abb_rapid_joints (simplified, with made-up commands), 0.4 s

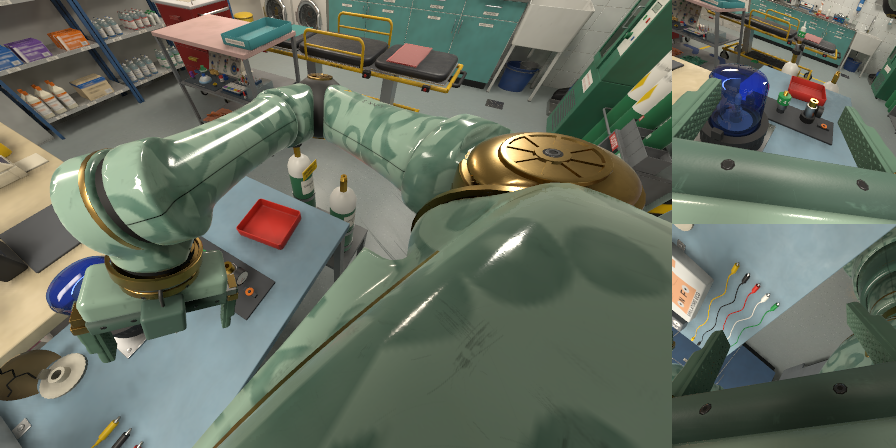R joints 84 21 -77 133 106 -96 -16, 286 33 257, 6 43 -90, -41 -81 -42, 110. L joints -2 50 5 107 149 -67 124, 426 266 238, 41 -91 -7, -91 -42 4, 110. Torso joints 407. Base. Camera 90 -56 573, 36 -45 -82, -78 -63 0
T_ROB_R: MoveAbsJ [84.2,21.4,-77.3,133.1,106.1,-96.3,-15.7], v10, fine, tool0;
T_ROB_R: g_MoveTo 110.0;
T_ROB_L: MoveAbsJ [-2.3,50.3,5.3,107.4,148.7,-66.6,123.6], v10, fine, tool0;
T_ROB_L: g_MoveTo 110.0;
Set_torso [406.6];
Set_base [0.0,0.0,0.0];

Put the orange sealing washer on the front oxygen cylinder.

T_ROB_R: MoveAbsJ [98.8,15.7,-84.7,135.0,118.1,-120.0,-1.8], v150, fine, tool0;
T_ROB_L: MoveAbsJ [-2.3,50.3,5.3,107.5,148.7,-66.5,123.6], v10, fine, tool0;
